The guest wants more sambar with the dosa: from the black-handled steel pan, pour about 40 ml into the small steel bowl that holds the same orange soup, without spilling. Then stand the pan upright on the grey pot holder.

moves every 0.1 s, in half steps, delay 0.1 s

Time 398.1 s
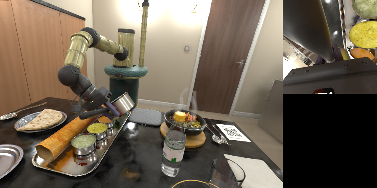C519 R477574376569571513428566522025e430495438

hold
hold
hold
hold
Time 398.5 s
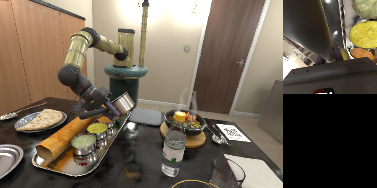C519 R477574376569571513428566522025e430495438

R499494502502500499500
hold
R499496502501500498500
hold
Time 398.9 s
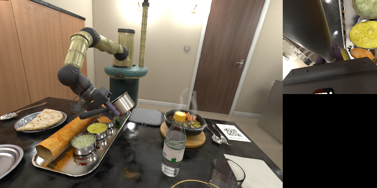C519 R477574376569571513428566521025e429495438

R497494503502500499500
hold
hold
R501496502504500501500
